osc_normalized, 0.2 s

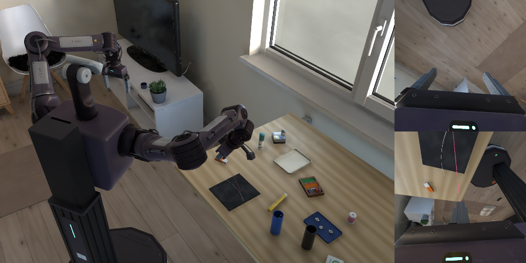R 267 -440 957, 11 47 -88, -97 23 0, 0. L 481 175 1015, 0 0 -100, 0 100 0, 110. Base. Camera -782 -814 1976, 71 32 -62, 40 -92 -1

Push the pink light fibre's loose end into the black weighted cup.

[0.000, 0.000, 0.000, 0.000, 0.000, 0.000, 1.00, 0.000, 0.000, 0.000, 0.000, 0.000, 0.000, -1.00, 0.000, 0.000, 0.000]
